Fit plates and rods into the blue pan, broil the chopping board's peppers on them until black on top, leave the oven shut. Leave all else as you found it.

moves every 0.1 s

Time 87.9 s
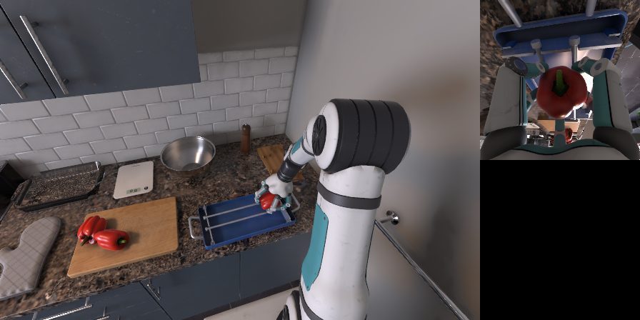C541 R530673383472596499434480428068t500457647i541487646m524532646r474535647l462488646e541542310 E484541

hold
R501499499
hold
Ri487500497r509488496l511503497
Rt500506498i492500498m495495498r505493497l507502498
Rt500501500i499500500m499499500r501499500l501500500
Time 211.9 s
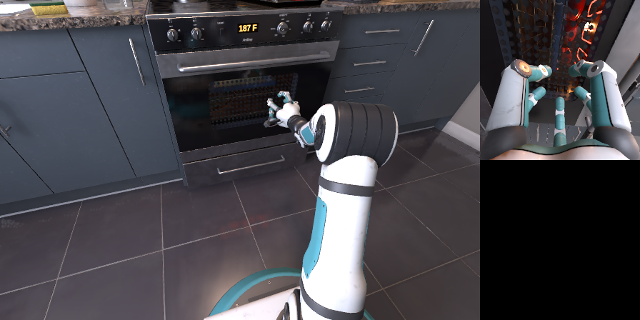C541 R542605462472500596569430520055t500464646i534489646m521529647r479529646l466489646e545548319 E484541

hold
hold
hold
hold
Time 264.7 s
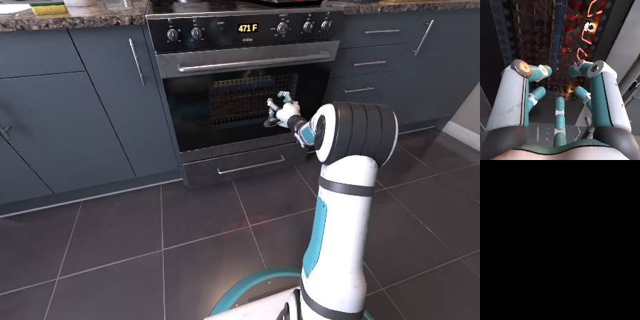C541 R542605462472500596569430520055t500464646i534489646m521529647r479529646l466489646e545548319 E484541

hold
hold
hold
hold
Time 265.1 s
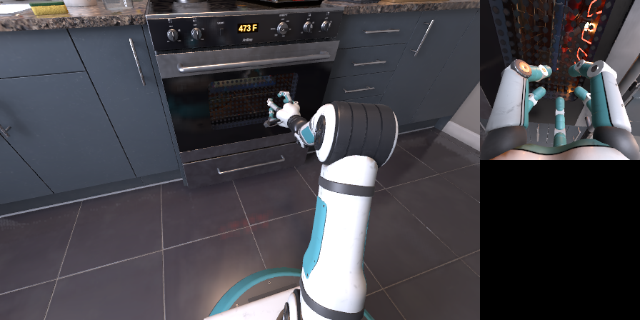C541 R542605462472500596569430520055t500464646i534489646m521529647r479529646l466489646e545548319 E484541

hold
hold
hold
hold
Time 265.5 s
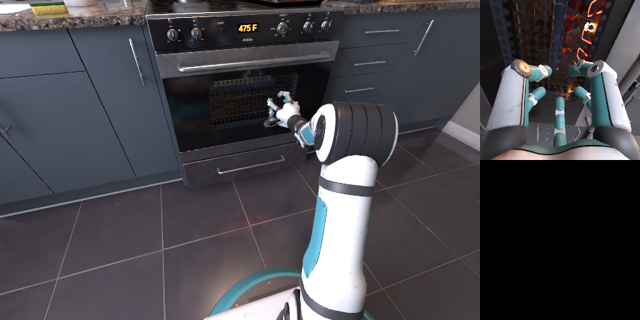C541 R542605462472500596569430520055t500464646i534489646m521529647r479529646l466489646e545548319 E484541

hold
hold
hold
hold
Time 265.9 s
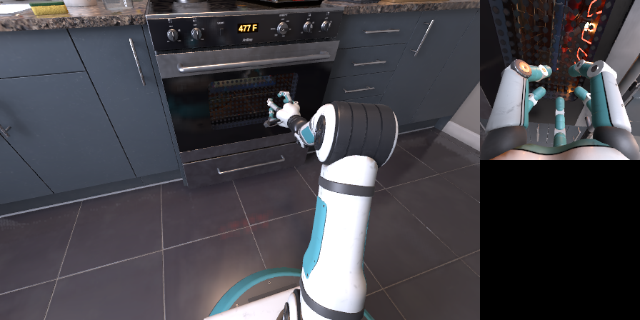C541 R542605462472500596569430520055t500464646i534489646m521529647r479529646l466489646e545548319 E484541

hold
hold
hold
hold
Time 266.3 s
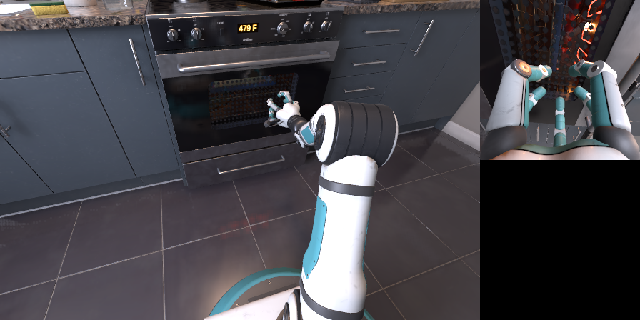C541 R542605462472500596569430520055t500464646i534489646m521529647r479529646l466489646e545548319 E484541

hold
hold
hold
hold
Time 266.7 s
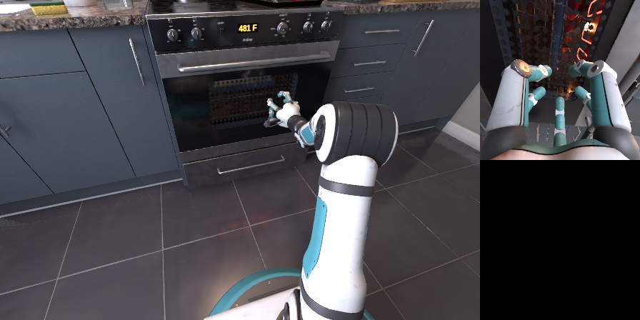C541 R542605462472500596569430520055t500464646i534489646m521529647r479529646l466489646e545548319 E484541

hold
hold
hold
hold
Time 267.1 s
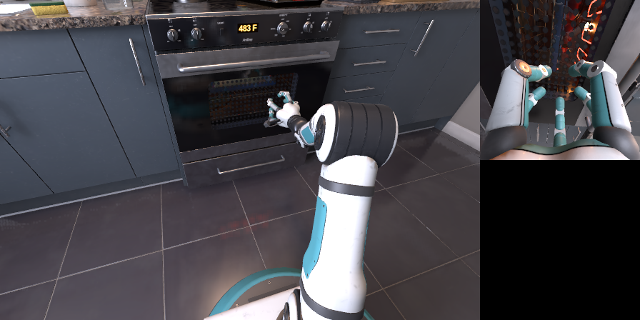C541 R542605462472500596569430520055t500464646i534489646m521529647r479529646l466489646e545548319 E484541

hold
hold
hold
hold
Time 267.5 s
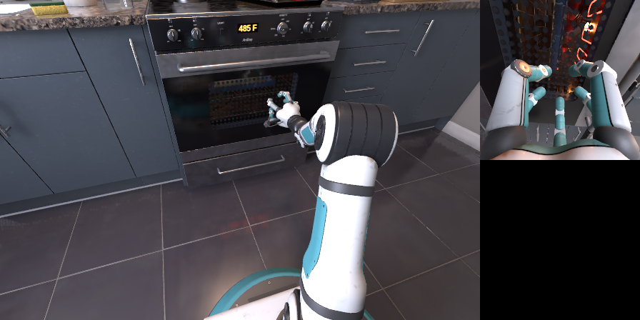C541 R542605462472500596569430520055t500464646i534489646m521529647r479529646l466489646e545548319 E484541

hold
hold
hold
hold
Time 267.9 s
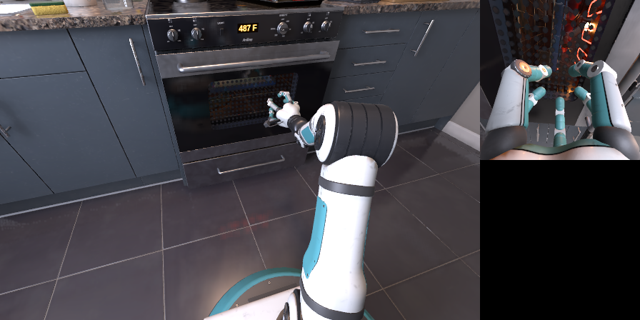C541 R542605462472500596569430520055t500464646i534489646m521529647r479529646l466489646e545548319 E484541

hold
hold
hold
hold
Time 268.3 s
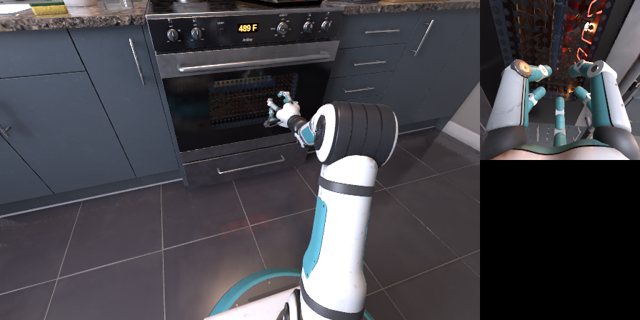C541 R542605462472500596569430520055t500464646i534489646m521529647r479529646l466489646e545548319 E484541

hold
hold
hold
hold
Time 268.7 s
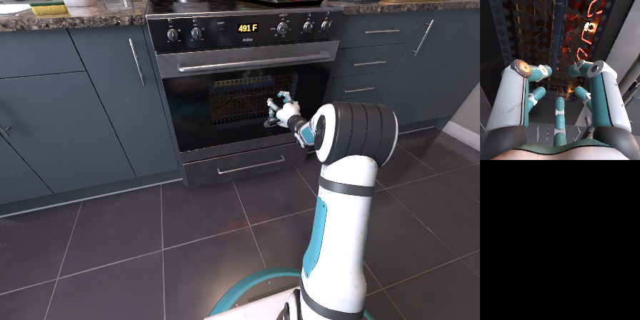C541 R542605462472500596569430520055t500464646i534489646m521529647r479529646l466489646e545548319 E484541

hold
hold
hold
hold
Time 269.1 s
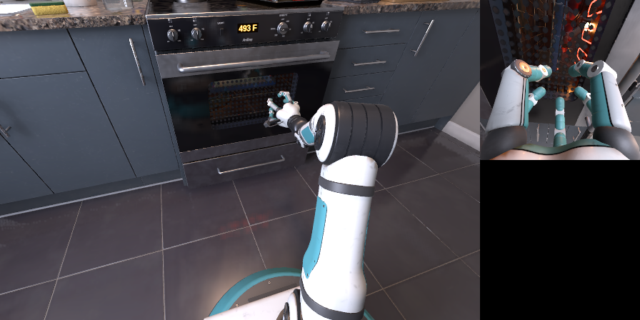C541 R542605462472500596569430520055t500464646i534489646m521529647r479529646l466489646e545548319 E484541

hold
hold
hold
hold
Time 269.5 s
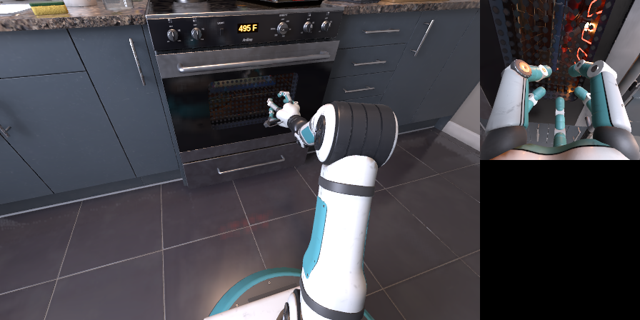C541 R542605462472500596569430520055t500464646i534489646m521529647r479529646l466489646e545548319 E484541

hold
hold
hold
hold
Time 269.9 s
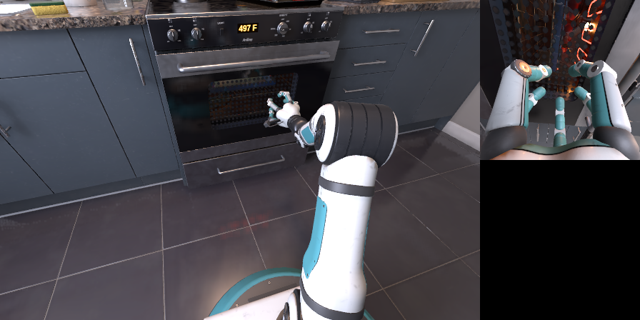C541 R542605462472500596569430520055t500464646i534489646m521529647r479529646l466489646e545548319 E484541

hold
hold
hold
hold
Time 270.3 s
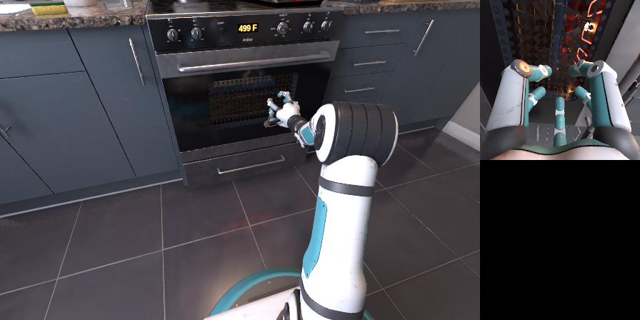C541 R542605462472500596569430520055t500464646i534489646m521529647r479529646l466489646e545548319 E484541

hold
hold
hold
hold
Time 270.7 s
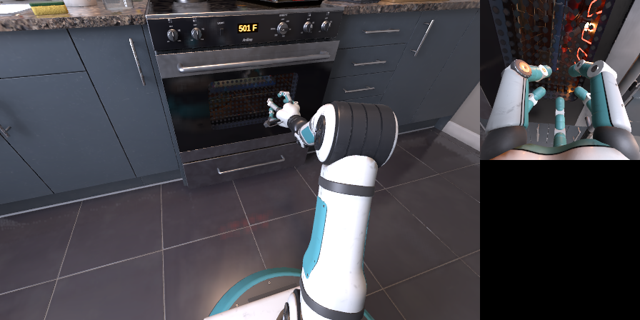C541 R542605462472500596569430520055t500464646i534489646m521529647r479529646l466489646e545548319 E484541

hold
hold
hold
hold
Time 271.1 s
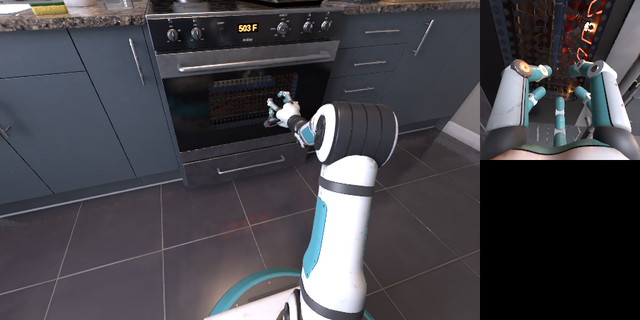C541 R542605462472500596569430520055t500464646i534489646m521529647r479529646l466489646e545548319 E484541

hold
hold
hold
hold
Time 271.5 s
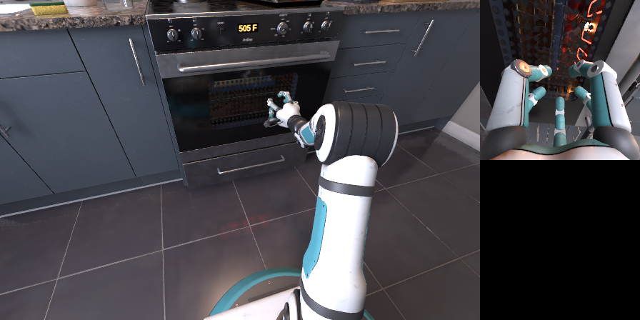C541 R542605462472500596569430520055t500464646i534489646m521529647r479529646l466489646e545548319 E484541

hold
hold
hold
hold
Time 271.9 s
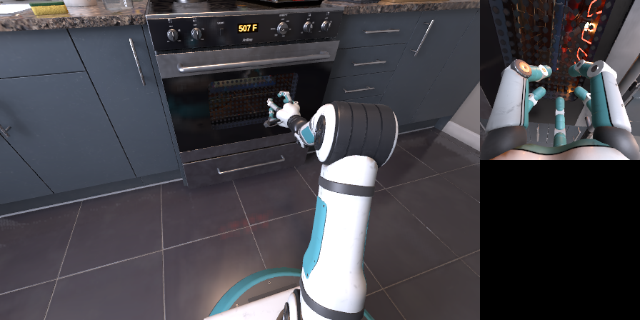C541 R542605462472500596569430520055t500464646i534489646m521529647r479529646l466489646e545548319 E484541

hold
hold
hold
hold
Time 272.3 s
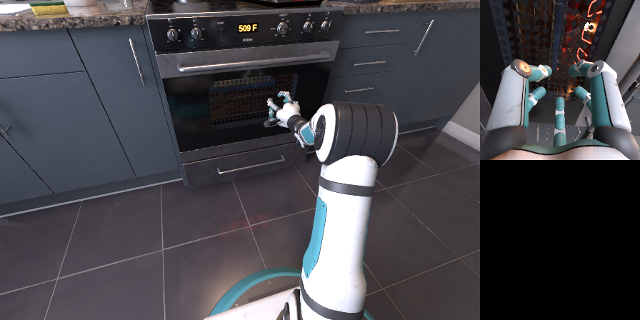C541 R542605462472500596569430520055t500464646i534489646m521529647r479529646l466489646e545548319 E484541

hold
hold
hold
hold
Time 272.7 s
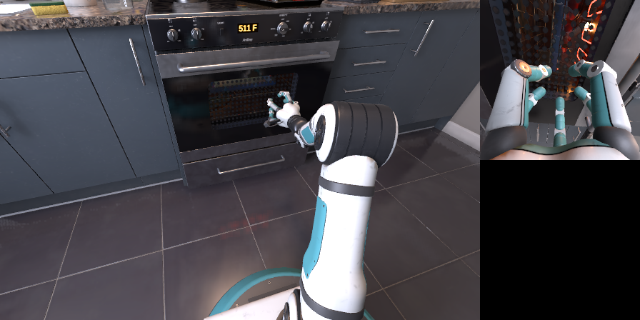C541 R542605462472500596569430520055t500464646i534489646m521529647r479529646l466489646e545548319 E484541

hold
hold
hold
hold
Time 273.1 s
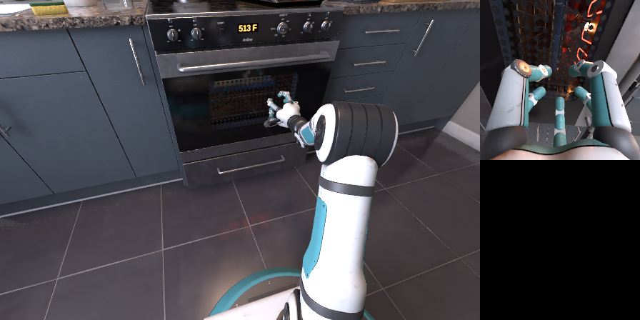C541 R542605462472500596569430520055t500464646i534489646m521529647r479529646l466489646e545548319 E484541

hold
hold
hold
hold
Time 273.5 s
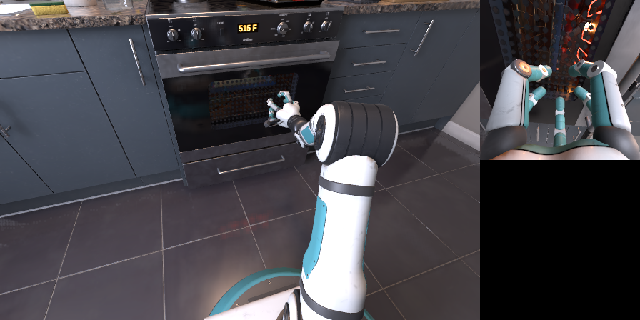C541 R542605462472500596569430520055t500464646i534489646m521529647r479529646l466489646e545548319 E484541

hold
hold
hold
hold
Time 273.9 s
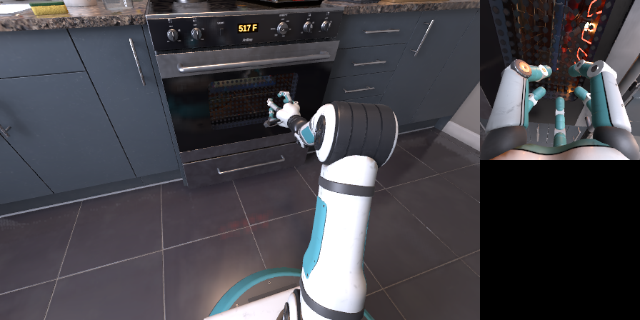C541 R542605462472500596569430520055t500464646i534489646m521529647r479529646l466489646e545548319 E484541

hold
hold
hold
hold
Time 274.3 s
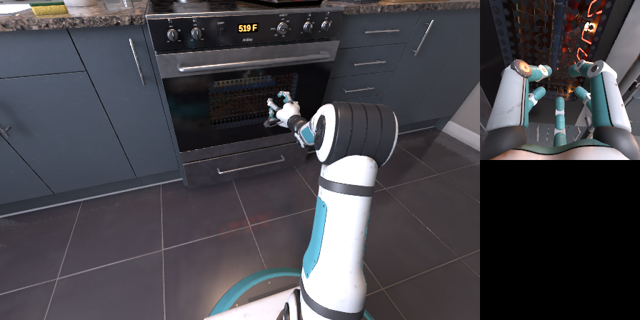C541 R542605462472500596569430520055t500464646i534489646m521529647r479529646l466489646e545548319 E484541

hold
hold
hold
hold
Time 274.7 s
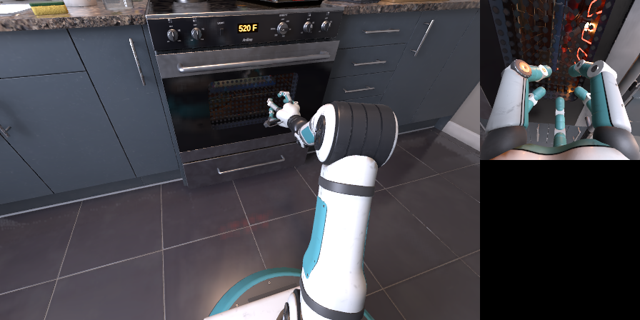C541 R542605462472500596569430520055t500464646i534489646m521529647r479529646l466489646e545548319 E484541

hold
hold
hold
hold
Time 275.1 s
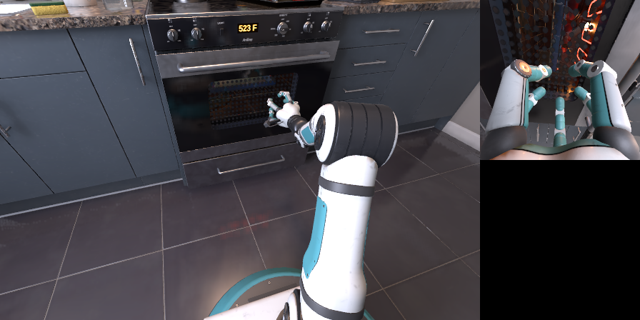C541 R542605462472500596569430520055t500464646i534489646m521529647r479529646l466489646e545548319 E484541

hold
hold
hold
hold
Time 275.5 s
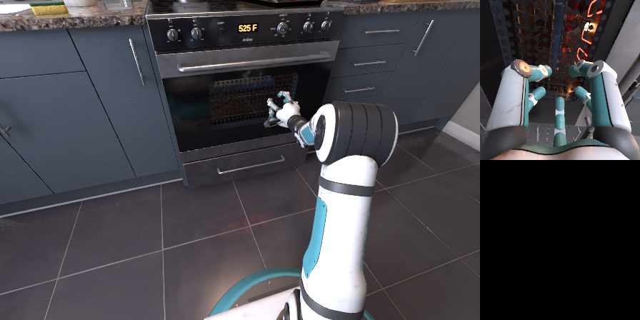C541 R542605462472500596569430520055t500464646i534489646m521529647r479529646l466489646e545548319 E484541

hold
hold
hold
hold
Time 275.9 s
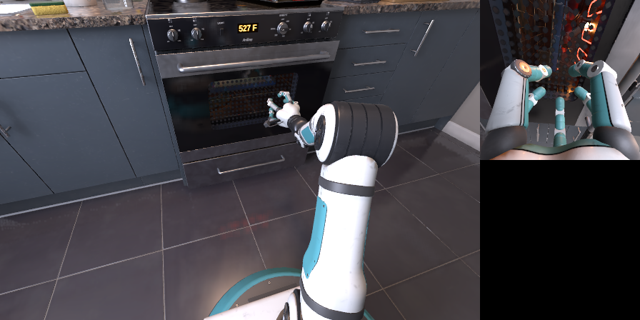C541 R542605462472500596569430520055t500464646i534489646m521529647r479529646l466489646e545548319 E484541

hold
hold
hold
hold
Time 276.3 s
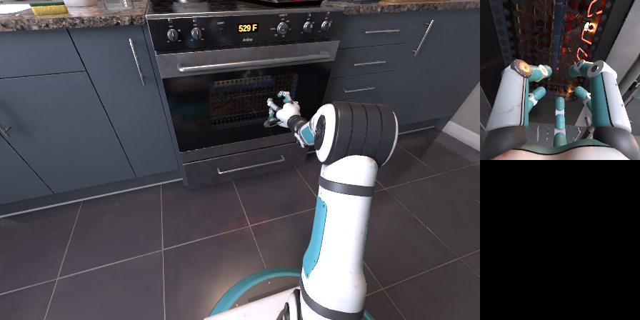C541 R542605462472500596569430520055t500464646i534489646m521529647r479529646l466489646e545548319 E484541

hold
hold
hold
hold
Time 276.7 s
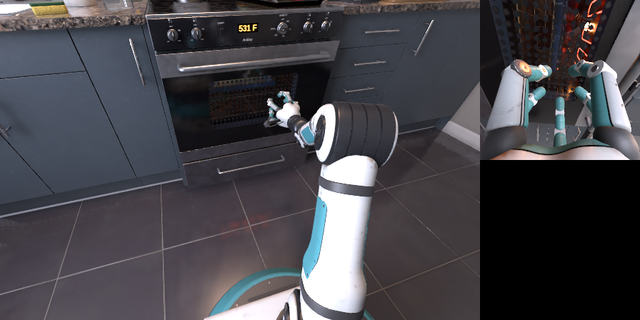C541 R542605462472500596569430520055t500464646i534489646m521529647r479529646l466489646e545548319 E484541

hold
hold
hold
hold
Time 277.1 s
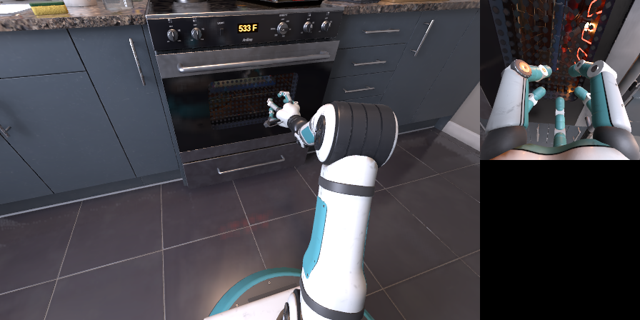C541 R542605462472500596569430520055t500464646i534489646m521529647r479529646l466489646e545548319 E484541

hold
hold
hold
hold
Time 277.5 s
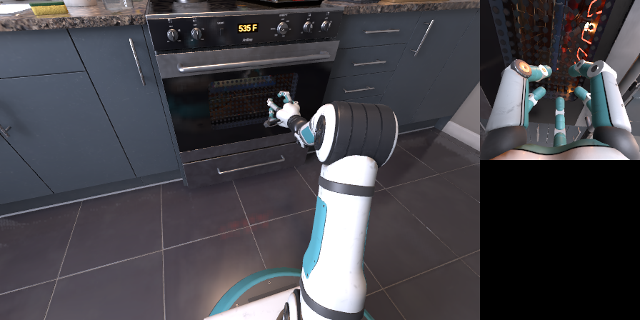C541 R542605462472500596569430520055t500464646i534489646m521529647r479529646l466489646e545548319 E484541

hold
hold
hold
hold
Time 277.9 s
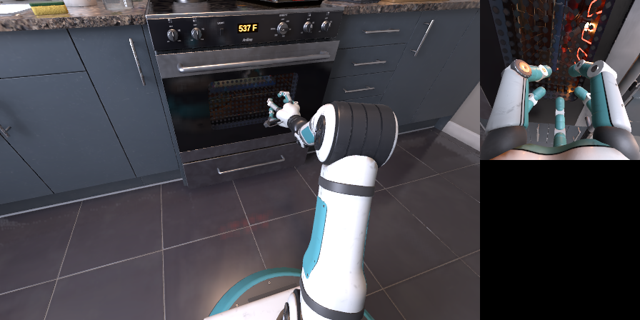C541 R542605462472500596569430520055t500464646i534489646m521529647r479529646l466489646e545548319 E484541

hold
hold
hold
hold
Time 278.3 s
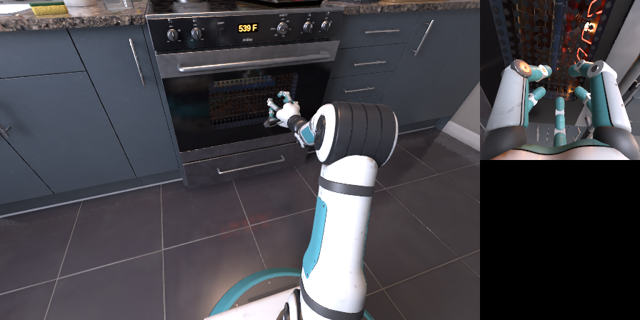C541 R542605462472500596569430520055t500464646i534489646m521529647r479529646l466489646e545548319 E484541

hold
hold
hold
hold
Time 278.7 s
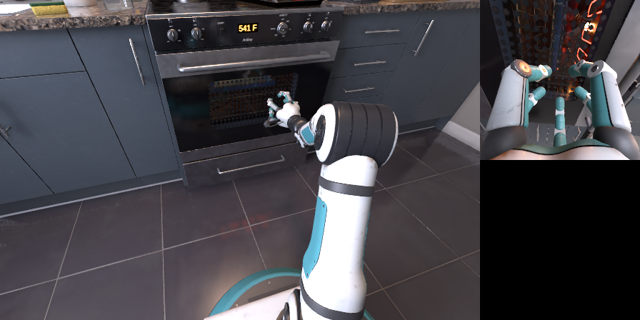C541 R542605462472500596569430520055t500464646i534489646m521529647r479529646l466489646e545548319 E484541

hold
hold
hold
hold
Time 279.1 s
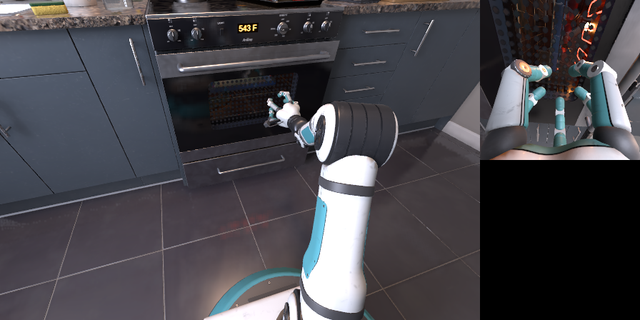C541 R542605462472500596569430520055t500464646i534489646m521529647r479529646l466489646e545548319 E484541

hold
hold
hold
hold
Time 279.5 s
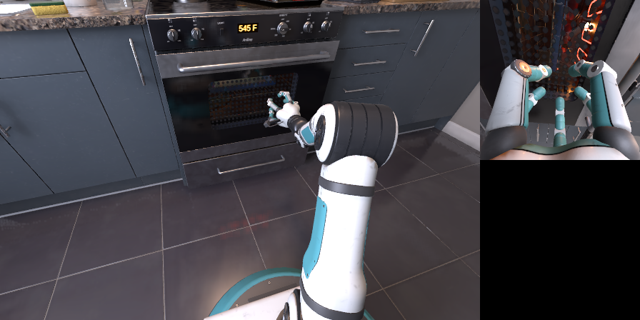C541 R542605462472500596569430520055t500464646i534489646m521529647r479529646l466489646e545548319 E484541

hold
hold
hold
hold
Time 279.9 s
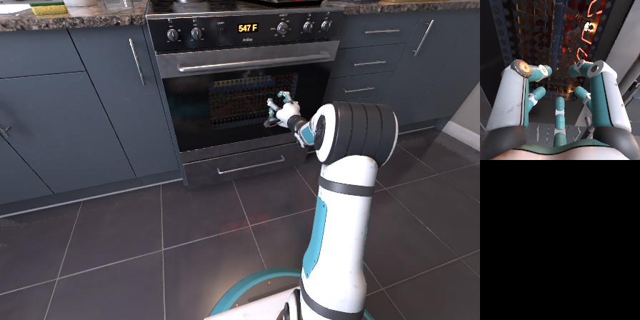C541 R542605462472500596569430520055t500464646i534489646m521529647r479529646l466489646e545548319 E484541

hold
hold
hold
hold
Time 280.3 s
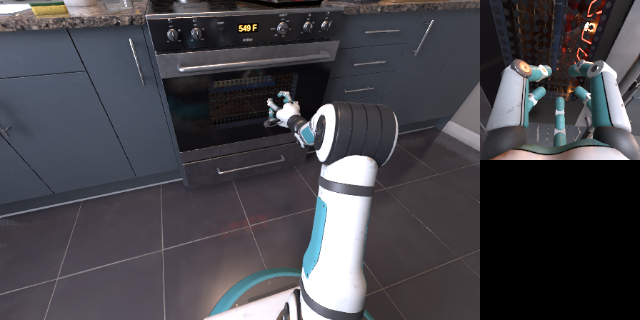C541 R542605462472500596569430520055t500464646i534489646m521529647r479529646l466489646e545548319 E484541

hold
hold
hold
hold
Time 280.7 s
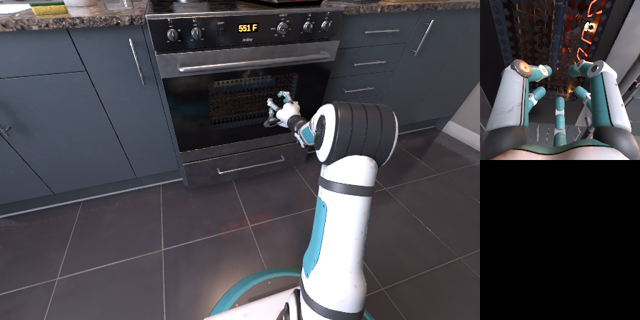C541 R542605462472500596569430520055t500464646i534489646m521529647r479529646l466489646e545548319 E484541

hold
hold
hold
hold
